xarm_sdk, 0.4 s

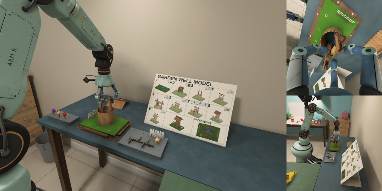R 424 12 139, 0 0 -100, 100 -5 0, 34, tips 0 -25 132, 21 13 132, -22 13 132. Base. Camera -148 -398 454, 87 31 -37, 35 -94 4
arm.set_servo_cartesian([424.1, 12.0, 138.8, 179.9, -0.1, 87.4])
arm.set_gripper_position(202)
arm.move_thumb(0.0, -25.0, 132.4)
arm.move_index(21.2, 12.5, 132.4)
arm.move_middle(-21.7, 12.5, 132.2)
base.move(0.0, 0.0, 0.0)

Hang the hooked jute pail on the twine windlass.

arm.set_servo_cartesian([424.5, 12.0, 162.4, 179.9, -0.1, 87.4])
arm.set_gripper_position(204)
arm.move_thumb(0.0, -24.9, 132.4)
arm.move_index(21.7, 12.6, 132.4)
arm.move_middle(-22.6, 13.2, 132.2)
base.move(-0.1, 0.0, 0.0)
